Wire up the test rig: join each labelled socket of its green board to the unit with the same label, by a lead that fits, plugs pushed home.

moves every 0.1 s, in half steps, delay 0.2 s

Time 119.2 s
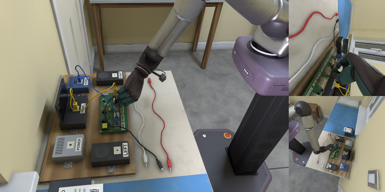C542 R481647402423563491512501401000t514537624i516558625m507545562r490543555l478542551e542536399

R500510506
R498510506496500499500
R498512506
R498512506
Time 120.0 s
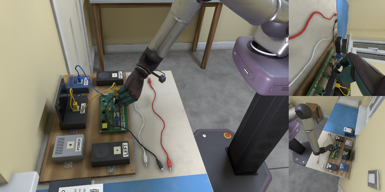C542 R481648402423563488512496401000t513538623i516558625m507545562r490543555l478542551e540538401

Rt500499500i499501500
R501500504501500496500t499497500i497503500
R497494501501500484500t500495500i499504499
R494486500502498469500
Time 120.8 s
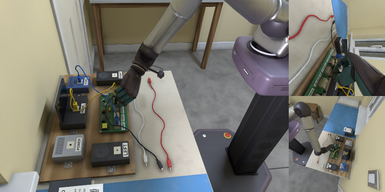C542 R480647402434574488512495401007t513533624i516563625m507545562r490543555l478542551e542535401

R493486502504500463500m500499507r500498507l501498504
R497492501502500482500m500500505r500499506l500499505
R501496503m500500505r500499506l501500504
Rr500500504
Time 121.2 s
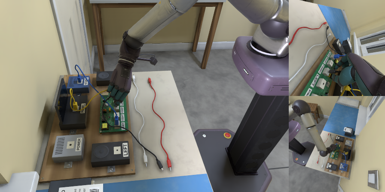C542 R479644402459591490512495401008t514531624i516564626m507544569r490541561l478539555e543534400

Rm500500502
Rl500500501
hold
Rr499500500
Rt500506500i500494500r500500499
hold
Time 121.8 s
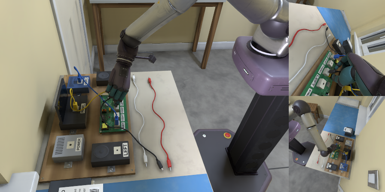C542 R479644402461592490512495401008t514530624i516564626m507544574r490540568l479539560e543534400

R500500500t501505500i501493500r500500499
Rt500505500i500498500
Rt501509497i502489496m500500499r500500499l500500499
R502500501t503521492i504478491m500500497r500500497l500500497
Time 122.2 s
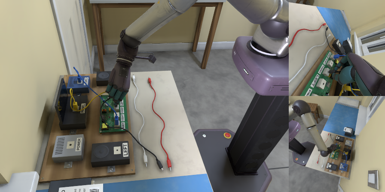C542 R479644402461592490512495401002t515535625i516559626m507544574r490540567l479539560e543534400

Rt504530486i506469485l501500497
Rm500500497r500500497
Rm500500497r500500497l501501498
Rm500500497l501501498
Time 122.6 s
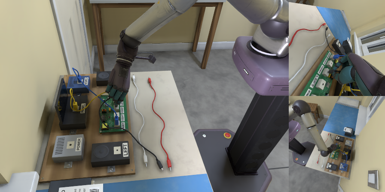C542 R479644402461592490512494401000t514537624i519557626m507544571r490540564l479539557e543534400

R501498503m500500497r500500497l500500498
Rm500500497r500500497l500500498
hold
Rm500500497r500501497l500501498
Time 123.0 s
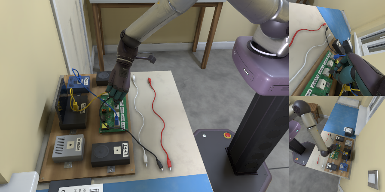C542 R479644402461592490512495401000t513537624i516557626m507544568r490540561l479540555e543534400

hold
R501500503
R503504503m500501498r500501498l500501498
R502508505
R504512506
R504516508r499501499
R506520508
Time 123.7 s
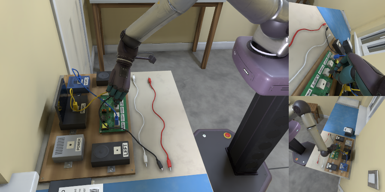C542 R479644402461592490512494401000t512537624i516557626m507545563r490541557l478542551e543534400

R506524508
R506526508
R506526508
hold
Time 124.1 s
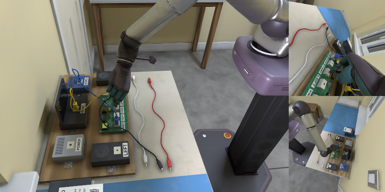C542 R479645402461591490512494401000t511538624i516558626m507545563r490542556l478542551e542535401

hold
hold
hold
R502506505t509526489r500501500
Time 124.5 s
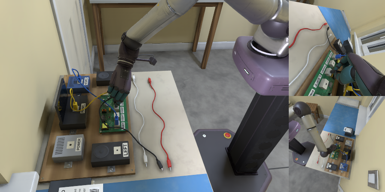C542 R480646402461591489512494401000t509539623i516558626m507545563r490542556l478542551e542536401

R502498505t507518493i504478490m500500502r500500501l500499501
R502496507t506503499i501494497m500497504r500499506l501498506
Rt505492501i499505499m499499509l501498505
R502498505t504490501i498507499l501499507
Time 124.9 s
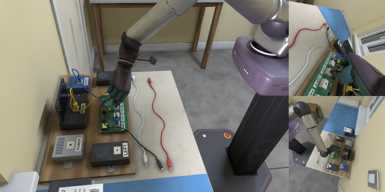C542 R480646402461592490512494401000t511538623i517558626m507545564r490542557l478541551e542535401

Rt504490501m500501505r501498505
Rt501495500i499504500m500500502r501498506
Rt500499500i499501500m500500502l500500501
Rr500501504
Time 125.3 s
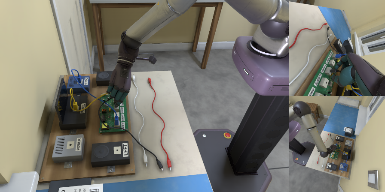C542 R480646403461592490512495401011t515528625i515565625m506544572r490540564l479539559e542535401

Ri500499500
Rt500501500r499501501
R503498499r499501500
hold
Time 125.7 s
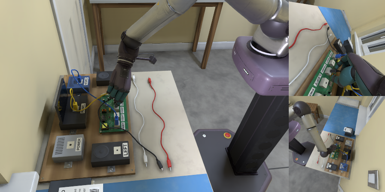C542 R480646403461592490512495401011t515528624i515565625m506544574r490540569l479539559e542535401

Rr500500499
Rr500500499
R501500503
Rr500500498
R506498502t500499500
R514492503
R529486502498504495500e510486491
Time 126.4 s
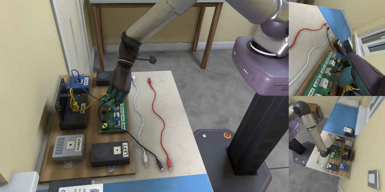C542 R480646403461592490512495401011t515529624i515565625m506544574r490540567l479539559e542535401

R543478498495510490500
R558470491489520482500
R570464480486528474500
R575466467481538464500
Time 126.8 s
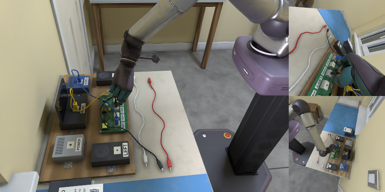C542 R483644403463593490509493401012t515528624i515565625m506544574r490540566l479539559e544532400

R573472453477544456500
R565484442475550451500
R555498432473552448500
R547510425473554448500
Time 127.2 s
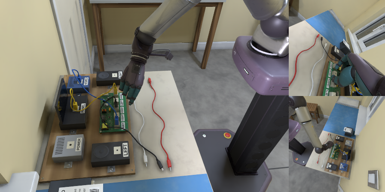C542 R496639398478597487488484402012t515528624i515565625m506544574r490540566l479539559e549524398

R538522420473554448500
R533528416473554450500
R531534416473554450500
R530536413473554450500e493526478
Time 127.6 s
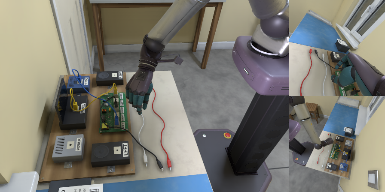C542 R505640385502597475453478414012t515528624i515565625m506544574r490540566l479539559e552522396

R532536414473554450500e493528478
R531534418474550453500e493526478
R529530430476546458500e493524485
R523524445482536466500
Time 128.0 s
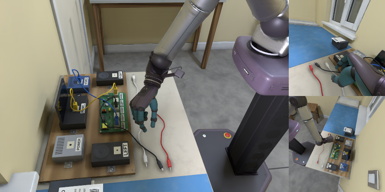C542 R510646370519588457424485437012t515528624i515565625m506544574r490540566l479539559e551526393

R516516459487526476500
R511510474493516485500
R506504487494508492500
hold
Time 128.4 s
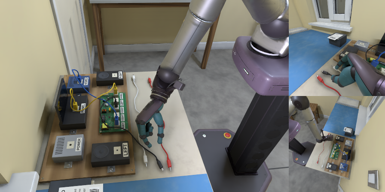C542 R514650358525578442410497457012t515528624i515565625m506544574r490540566l479539559e550529391

hold
R502498501500500500500
hold
hold
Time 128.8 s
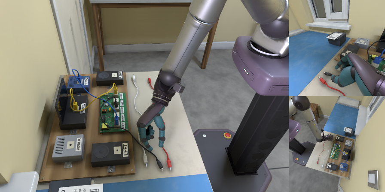C542 R515651356526575439408500461012t515528624i515565625m506544574r490540566l479539559e549530391

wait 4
R501498503
hold
hold
R504502495t500501500
R506508487504500501500
R514518473506498502500
R517524464507498505500
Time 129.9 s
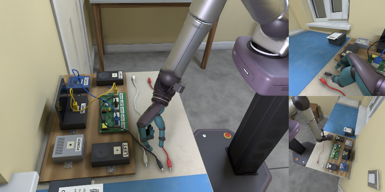C542 R515651356526575440408500461012t515528624i515565625m506544574r490540566l479539559e549530391

R518530460507498505500
R515532463507498505500
R510532476
R506526487504500501500
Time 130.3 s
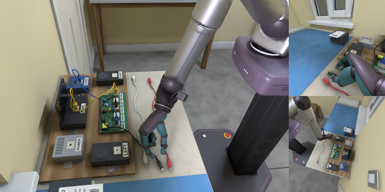C542 R517655351525578443409500459011t515529624i515565625m506544574r490540566l479539559e551532387

R503520497
R503512499
R502506501
hold
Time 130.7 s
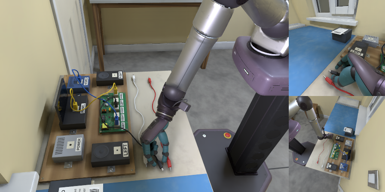C542 R518660348525580445409500459011t515529624i515565625m506544574r490540566l479539559e551536383

hold
R504500501t499505500i500496500
hold
Rt499505500i500496500
Rt499505500i500496500
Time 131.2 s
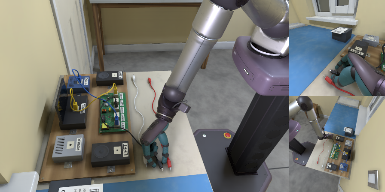C542 R518661348525580445409500459010t516529624i515564625m506544574r490540566l479539559e550536383

Rt499505500i501496500
Rt499505499i501496500
Rt499502499i500499500
Rt500512496i502489496m500500499r500500498l500500499
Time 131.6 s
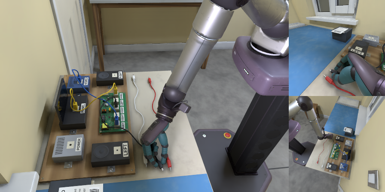C542 R518661347525580445409500459003t516534625i516560626m506544574r490540566l479539559e550536383

R504494501t501521491i503480491m500500497r500500497l500500497e507496492
R504484501t501523491i504478491l501500497
R502466501501498503500t500514495i502488495m500500497r500500497
R499444502502498505500t500510497i501491497m500500497r500500497l501501498
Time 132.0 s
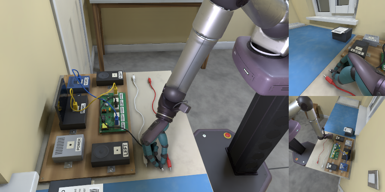C542 R519661347525580445409500459000t516536624i516558625m506544573r490540565l478539558e551536383

R496420505505494510500t501510497m500500497l501501498
R492396506507488515500m500500497r500500497l500500498
R485376507512482525500t501510497m500500497l500500498e568400524
R478362509518476534500t501512496i502488496m500500497r500501497l500500498e584394527
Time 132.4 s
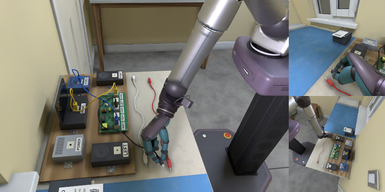C542 R518653348523581446409498458000t516536624i516558625m506544569r490540561l479540555e554529384

R469356510524470542500t502514495i503486495m500500497l500501498e591398531
R461356514526466547500t501510497i501491497m500500497r500501498l500501498e588408539
R446370515527464550500i501491497m500500497r500501498
R431390516527464552500m500501498l500501499
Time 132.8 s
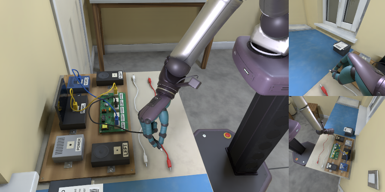C542 R515632349515589457416488446000t516536624i516558625m506544566r490541558l479540553e567512388

R410418515528464552500r500501499
R389448514528464552500i502490496r499501499
R372472515528464552500r499502499
R361488517528464552500t502513496i502487496
